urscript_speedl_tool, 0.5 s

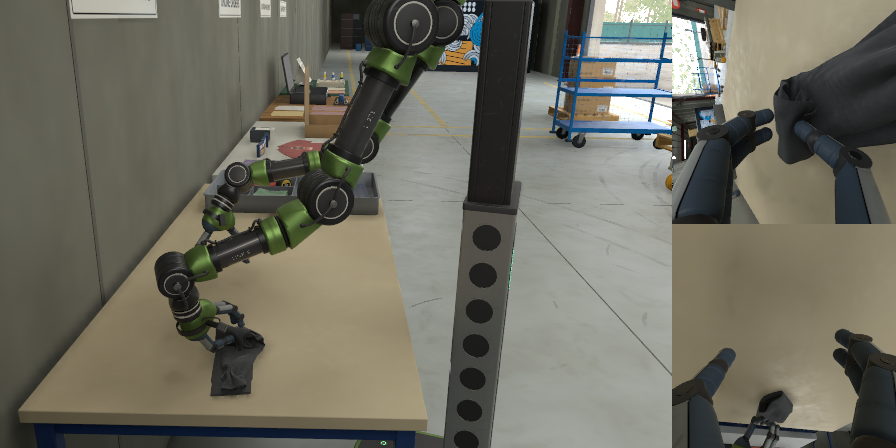R -301 644 1553, 10 97 -21, 90 0 43, 110, tips 0 -64 145, 12 63 147, -12 63 147. L -225 680 1231, 52 57 64, -35 82 -44, 23, tips 0 20 146, 12 -20 147, -12 -20 146. Base. Camera 1556, 1 32 95, 100 -2 0

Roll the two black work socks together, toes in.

speedl(in_tool([0.000, 0.000, 0.000, 0.00, 0.00, 0.00]), a=5) # right
rq_move(33) # right
set_thumb([0.000, 0.000, 0.000]) # right
set_index([0.000, 0.000, 0.000]) # right
set_middle([0.000, 0.000, 0.000]) # right
speedl(in_tool([-0.001, 0.015, -0.037, -0.32, 0.00, 0.00]), a=5) # left
rq_move(209) # left
set_thumb([0.000, 0.000, 0.000]) # left
set_index([0.000, 0.000, 0.000]) # left
set_middle([0.000, 0.000, 0.000]) # left
set_base([0.000, 0.000, 0.000])
